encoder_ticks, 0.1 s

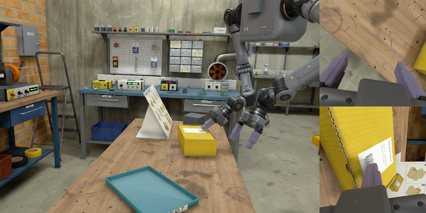R joints -14 -7 -51 73 65 -18 -76, 341 -35 102, 72 -25 -64, 61 -20 77, 0. L joints 27 61 -90 109 4 -47 87, 357 280 132, 50 -1 -87, -1 -100 1, 94. Torso joints 713. Base. Camera 1072 1100 482, -38 -90 -20, -93 38 3
1893,1967,1468,2881,2782,1841,1179,0,2355,2747,1025,3288,2098,1517,3033,94,713,0,0,2048

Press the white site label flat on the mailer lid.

1916,1972,1484,2891,2768,1817,1167,0,2355,2747,1026,3289,2098,1516,3033,94,713,0,0,2048
